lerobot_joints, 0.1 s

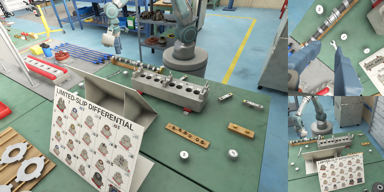R joints 39 16 108 0 56 20, 406 -304 162, -1 0 -100, 85 52 -1, 43. Torso joints 83. Base. Camera 1149 429 633, -61 -46 -64, -55 83 -7
{"j1.pos": 38.8, "j2.pos": 15.9, "j3.pos": 108.1, "j4.pos": -0.4, "j5.pos": 56.2, "j6.pos": 20.0, "grip.pos": 48, "t1.pos": 82.6, "forward.pos": 0.0, "left.pos": 0.0, "turn_left.pos": 0.0}

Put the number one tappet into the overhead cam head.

{"j1.pos": 35.5, "j2.pos": 17.3, "j3.pos": 110.2, "j4.pos": 0.0, "j5.pos": 52.4, "j6.pos": 40.2, "grip.pos": 48, "t1.pos": 82.6, "forward.pos": 0.1, "left.pos": 0.0, "turn_left.pos": 0.0}
